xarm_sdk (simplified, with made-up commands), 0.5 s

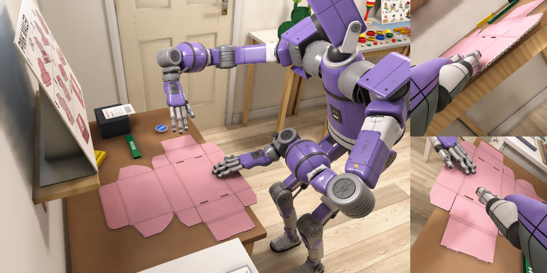R 551 -267 886, -2 -12 -99, 18 98 -12, 28, tips 55 104 75, 26 140 101, 4 153 102, -17 145 97. L 427 -1 758, 31 -7 -95, -93 20 -32, 30, tips 56 -104 74, 27 -143 97, 4 -154 101, -18 -145 98. Base. Camera 892 691 1538, -35 -73 -59, -91 41 2
right.set_servo_cartesian([551.1, -267.2, 886.5, -173.2, 0.0, 169.6])
right.set_gripper_position(248)
right.move_thumb(55.3, 103.9, 74.7)
right.move_index(26.2, 140.4, 100.9)
right.move_middle(4.2, 153.4, 102.1)
right.move_ring(-17.5, 144.7, 97.1)
left.set_servo_cartesian([426.5, -1.2, 757.8, -161.2, 0.0, -102.1])
left.set_gripper_position(264)
left.move_thumb(55.5, -103.8, 74.2)
left.move_index(26.7, -143.3, 96.6)
left.move_middle(4.2, -153.9, 101.2)
left.move_ring(-18.0, -145.0, 97.6)
base.move(0.0, 0.0, 0.0)

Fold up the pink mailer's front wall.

right.set_servo_cartesian([551.4, -267.2, 886.6, -173.2, 0.0, 169.6])
right.set_gripper_position(244)
right.move_thumb(55.4, 104.3, 75.0)
right.move_index(26.4, 143.3, 97.0)
right.move_middle(4.0, 153.4, 102.0)
left.set_servo_cartesian([393.7, -19.2, 786.1, -161.3, 0.0, -104.2])
left.set_gripper_position(262)
left.move_thumb(55.5, -103.7, 74.2)
left.move_index(26.7, -143.2, 97.8)
left.move_middle(4.4, -153.2, 102.2)
left.move_ring(-17.7, -144.1, 98.2)
